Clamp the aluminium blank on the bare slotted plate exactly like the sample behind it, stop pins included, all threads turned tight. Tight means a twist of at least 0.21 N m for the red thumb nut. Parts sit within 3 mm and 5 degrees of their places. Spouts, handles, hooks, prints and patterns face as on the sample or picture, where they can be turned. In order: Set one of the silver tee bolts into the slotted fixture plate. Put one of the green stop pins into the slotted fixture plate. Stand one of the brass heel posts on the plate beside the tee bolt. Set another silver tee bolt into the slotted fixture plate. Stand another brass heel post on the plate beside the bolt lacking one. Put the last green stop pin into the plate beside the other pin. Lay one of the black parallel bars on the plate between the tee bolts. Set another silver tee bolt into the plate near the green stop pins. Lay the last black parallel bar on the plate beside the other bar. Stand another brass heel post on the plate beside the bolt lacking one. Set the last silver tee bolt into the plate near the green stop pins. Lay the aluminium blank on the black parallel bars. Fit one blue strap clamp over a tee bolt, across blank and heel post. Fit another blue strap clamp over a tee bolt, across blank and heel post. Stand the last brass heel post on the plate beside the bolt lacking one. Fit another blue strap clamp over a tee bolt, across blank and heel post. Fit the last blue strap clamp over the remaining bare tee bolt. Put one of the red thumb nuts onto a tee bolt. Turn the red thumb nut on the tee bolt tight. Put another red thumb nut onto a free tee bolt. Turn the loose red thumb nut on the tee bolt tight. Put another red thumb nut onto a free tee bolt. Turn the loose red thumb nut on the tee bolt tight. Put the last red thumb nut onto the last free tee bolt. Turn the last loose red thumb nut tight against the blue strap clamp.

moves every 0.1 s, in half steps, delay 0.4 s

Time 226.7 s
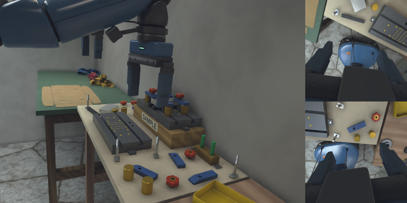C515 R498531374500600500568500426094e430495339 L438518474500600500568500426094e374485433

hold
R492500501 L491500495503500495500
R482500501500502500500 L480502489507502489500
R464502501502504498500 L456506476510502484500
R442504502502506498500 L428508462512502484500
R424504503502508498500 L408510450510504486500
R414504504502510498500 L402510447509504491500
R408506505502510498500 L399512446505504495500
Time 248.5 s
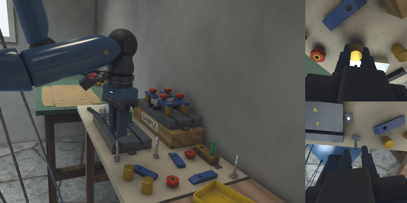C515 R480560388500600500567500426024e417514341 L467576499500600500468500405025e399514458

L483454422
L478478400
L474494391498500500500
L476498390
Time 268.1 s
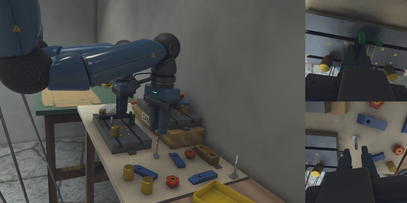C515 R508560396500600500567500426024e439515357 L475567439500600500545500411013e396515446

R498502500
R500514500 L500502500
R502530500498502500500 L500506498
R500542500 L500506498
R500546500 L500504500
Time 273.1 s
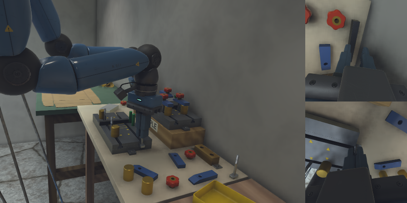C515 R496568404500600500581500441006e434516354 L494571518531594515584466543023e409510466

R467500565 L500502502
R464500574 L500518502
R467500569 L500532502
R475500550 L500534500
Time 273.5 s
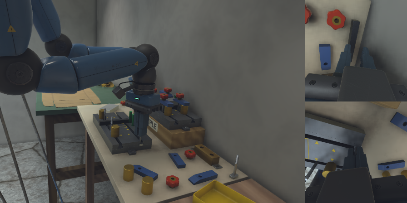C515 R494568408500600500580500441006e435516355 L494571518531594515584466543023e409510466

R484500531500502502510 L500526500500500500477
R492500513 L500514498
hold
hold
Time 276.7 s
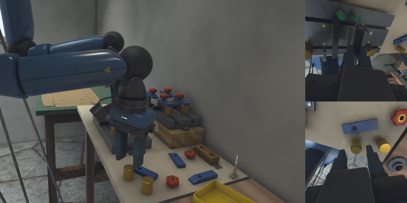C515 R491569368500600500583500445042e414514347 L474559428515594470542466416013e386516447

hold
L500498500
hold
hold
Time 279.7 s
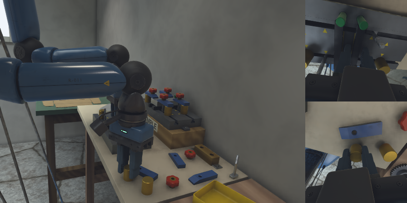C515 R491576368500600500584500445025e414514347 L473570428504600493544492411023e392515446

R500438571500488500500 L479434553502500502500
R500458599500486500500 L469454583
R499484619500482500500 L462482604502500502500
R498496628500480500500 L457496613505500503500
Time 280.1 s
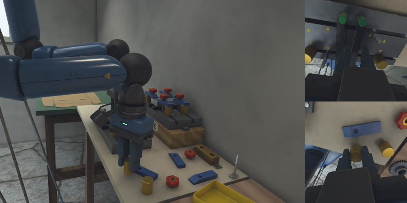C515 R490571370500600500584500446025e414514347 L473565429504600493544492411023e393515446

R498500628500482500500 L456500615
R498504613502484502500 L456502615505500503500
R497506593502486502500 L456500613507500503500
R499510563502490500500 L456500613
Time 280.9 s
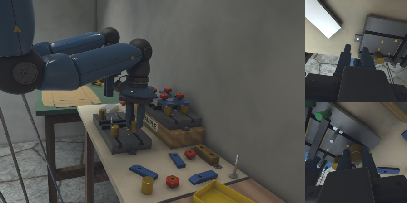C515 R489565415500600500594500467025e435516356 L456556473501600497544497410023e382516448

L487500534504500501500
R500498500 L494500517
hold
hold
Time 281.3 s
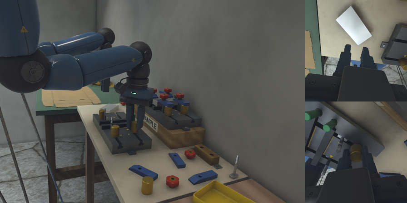C515 R489567418500600500595500468025e437515358 L449556492501600498544498410023e384516449

hold
R500502500
R500506498502500500500
R500508498
R500506500500500500510
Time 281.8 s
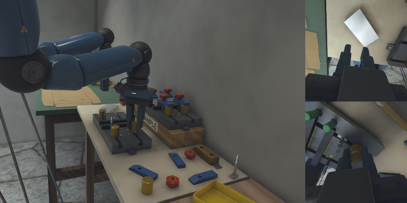C515 R489567418500600499595500468025e437515358 L447556495500600500544500410023e384516449

R500502500
hold
hold
hold
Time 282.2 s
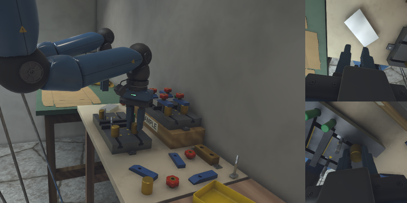C515 R489568418500600500595500468025e436516358 L447556495500600500544500410023e384516449

hold
R500498500
R500482500
R506464497500502500500
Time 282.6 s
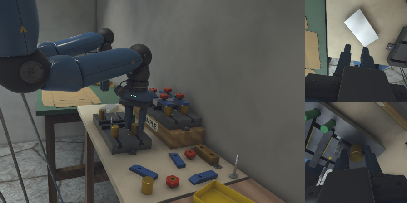C515 R490568418500600500595500468035e437516358 L447556495500600500544500410023e384516449

R535458479502508498500
R571462460503516495489
R595476446505522493500
R607492440507526493500
R610500438507526493500
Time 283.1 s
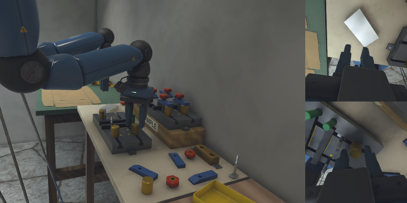C515 R490564418500600500595500468035e437515358 L447556495500600500544500410023e384516449

R612500438507526493500
R612500436507526493500
R612500436507528493500
R612500438507528495500
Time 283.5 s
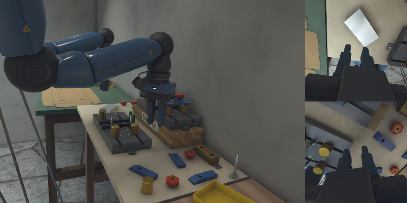C515 R509559407504600504589498454024e442515360 L447556495500600500544500410023e384516449

R610498438507526495500
R597498446507522495500
R580500454507518495500
R556500468503514495500
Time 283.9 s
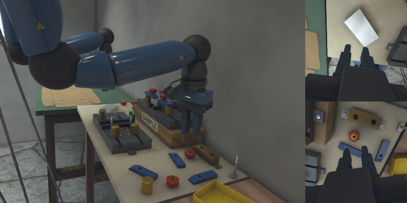C515 R534559393510599509577498437024e454512360 L447556495500600500544500410023e384516449

R534498481502508498500
R515498492502504498500
hold
hold
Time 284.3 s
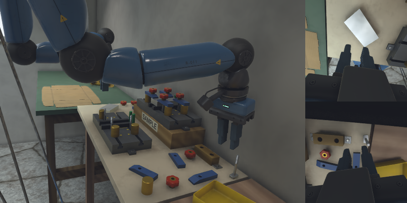C515 R554559382514598512567500425024e469507359 L447556495500600500544500410023e384516449

hold
hold
R500516500500504500500
R500532500500506500500
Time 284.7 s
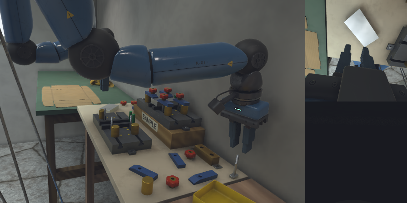C515 R560559379516598513562500422024e472506358 L447556495500600500544500410023e384516449

R500544500
R500550500
R500540498
R500524498500500500476
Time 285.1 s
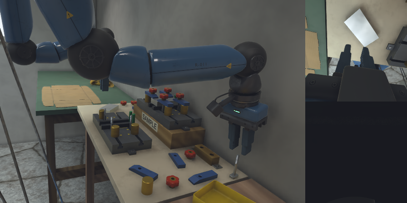C515 R560562379517598513561500421024e472506358 L447556495500600500544500410023e384516449

R500512500
hold
hold
hold
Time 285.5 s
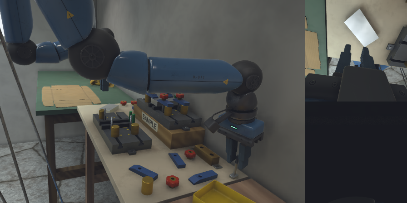C515 R560570379517598513560500420024e472506358 L447556495500600500544500410023e384516449

hold
R500496500 L498500502
R500480500 L492500515
R498460500 L486500528
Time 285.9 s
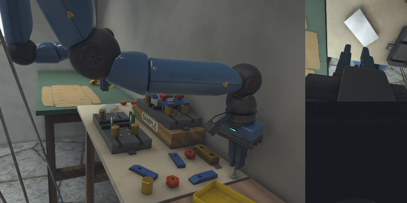C515 R560572379517598513560500420006e472506358 L447556495500600500544500410023e384516449

R498436500 L484500531
R494416503 L488500526
R478412517498492500500 L492498515
R456422532498484502500
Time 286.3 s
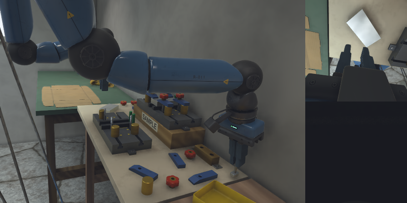C515 R560569379517598513560500420006e472506358 L446556497500600500544500410023e384516450

R430450550496474503500
R411480567496466503500 L500500500
R402496579496464503500
R400500581499462504500
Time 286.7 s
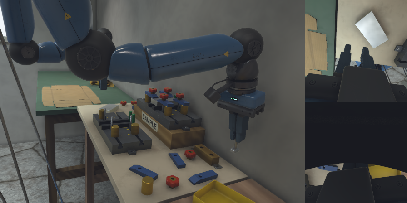C515 R557551381516598513563499423006e470507359 L444556502500600500544500410023e385516451

R405502584499462504500
R409502588498462502500
R412502591500462502500
R412502591500462502500
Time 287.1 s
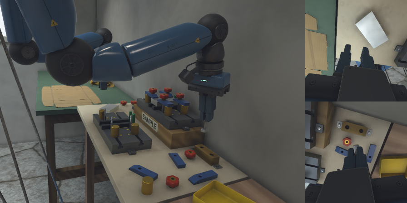C515 R537547396512598513580498440006e460511361 L444556502500600500544500410023e385516451

R412502593500462502500
R412502593501462504500
R412500593503462504500
R412500593502462502500
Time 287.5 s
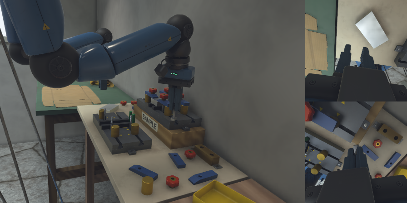C515 R520547412507599514593499462006e451513364 L444556502500600500544500410023e385516451

R412502593502462502500
R412502593504462501500
R414500593504462501500
R414500593504462501500
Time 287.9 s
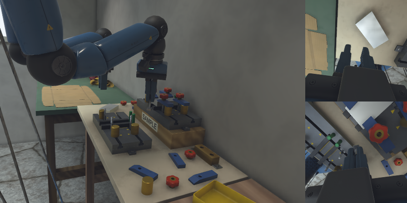C515 R498547435501599516600500494006e447513368 L444556502500600500544500410023e385516451

R416506591504464501500
R423518582504466501500
R442542561504474501500
R463562540504484501500
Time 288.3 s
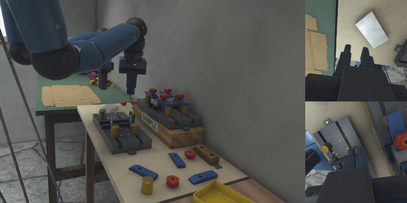C515 R479547455496598517597500522006e445511376 L444556502500600500544500410023e385516451

R482568519
R495566505502498500500
R500552500
R500534500
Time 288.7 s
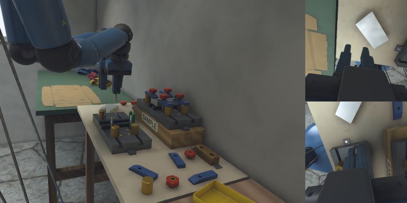C515 R464554470491598518590501543006e443509385 L444556502500600500544500410023e385516451

R500516500
hold
hold
hold
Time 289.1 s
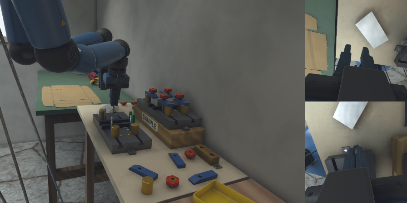C515 R462566472490598519589500545006e442509385 L444556502500600500544500410023e385516451

R503500495500498500500
R505500493
R505500491500498500500
R505498489
R503498490
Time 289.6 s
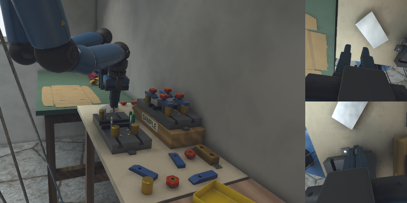C515 R463568472491598519589500545006e442509385 L444556502500600500544500410023e385516451

R503500492
hold
hold
hold
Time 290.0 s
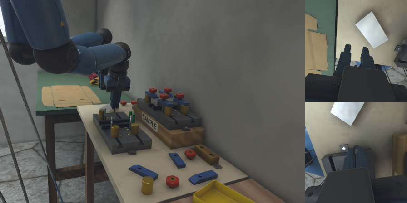C515 R464568470490598519589500546006e442509384 L444556502500600500544500410023e385516451

R506498487
R514500472
R523500450
R531500433
R534500428
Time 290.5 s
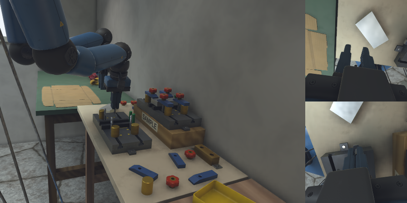C515 R464568469490598518589500546006e442510383 L444556502500600500544500410023e385516451

R533500431
R525500448
R514500470498500500510
R506500487
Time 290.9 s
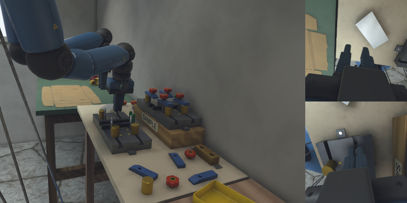C515 R469568459490598519589500546006e441512375 L444556502500600500544500410023e385516451

R501500496
hold
hold
hold
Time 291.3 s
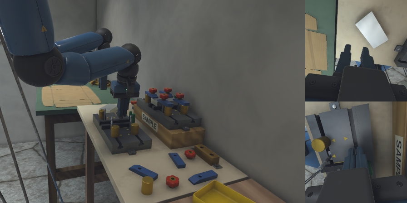C515 R475568447490598519589500546006e440514368 L444556502500600500544500410023e385516451

R500496500 L502500498500498500500
R500482500 L505500495500488500500
R501464496 L511500492500472500500
R507440479500496498500 L520502485500450500500
R514426456497492496522 L527508480500430500540
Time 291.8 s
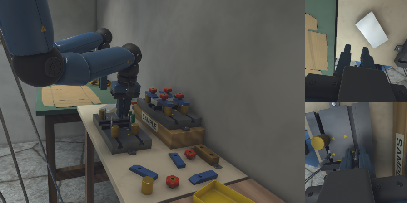C515 R475568447490598518589500546016e440514367 L444556502500600500544500410023e385516451

R526446424495486495500 L531520477500422500540
R534476396493480493500 L531532475500424500540
R538494383493478493500 L523548481500440500540
R538500382493478493500 L514558488500462500538
